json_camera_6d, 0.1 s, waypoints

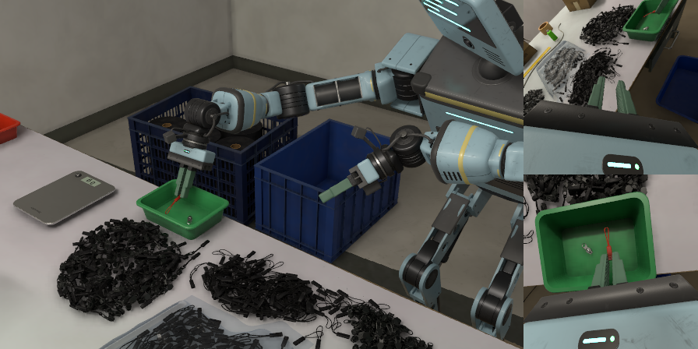R -204 46 1534, -26 96 8, -84 -27 47, 8. L 141 48 1315, -84 52 16, 19 -1 98, 21. Camera 865, -1 -86 -51
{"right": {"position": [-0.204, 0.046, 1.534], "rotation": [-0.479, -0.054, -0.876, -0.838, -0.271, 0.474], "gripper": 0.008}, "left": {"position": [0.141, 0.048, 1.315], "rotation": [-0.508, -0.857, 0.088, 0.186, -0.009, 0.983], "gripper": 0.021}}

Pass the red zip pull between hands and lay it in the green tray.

{"right": {"position": [-0.205, 0.069, 1.548], "rotation": [-0.482, -0.058, -0.874, -0.833, -0.277, 0.478], "gripper": 0.005}, "left": {"position": [0.142, 0.048, 1.315], "rotation": [-0.508, -0.857, 0.088, 0.186, -0.009, 0.982], "gripper": 0.021}}
